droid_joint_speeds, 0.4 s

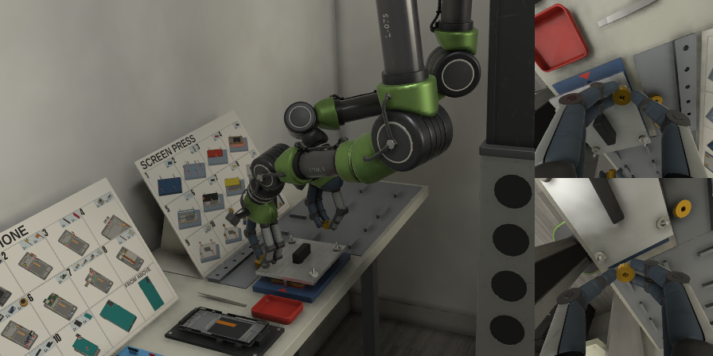R joints -29 -5 87 31 -106 53, 311 -33 896, 1 0 -100, 93 -38 1, 17, tips 0 -17 144, 12 17 146, -12 17 146. L joints -16 -15 91 10 -37 164, 394 119 869, 0 0 -100, 90 -43 0, 17, tips 0 17 145, 12 -16 146, -12 -18 147. Torso joints 843. Base. Camera -354 1346 1599, 47 -80 -36, -87 -48 -8

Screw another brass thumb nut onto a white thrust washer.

[-0.27, 0.02, -0.10, -0.07, 0.02, -0.14, 0.98, 0.000, 0.000, 0.000, 0.000, 0.000, 0.000, 0.000, 0.000, 0.000, 0.00, 0.00, 0.00, 0.00, 0.00, 0.00, 0.99, 0.000, 0.000, 0.000, 0.000, 0.000, 0.000, 0.000, 0.000, 0.000, 0.000, 0.000, 0.000, 0.000]
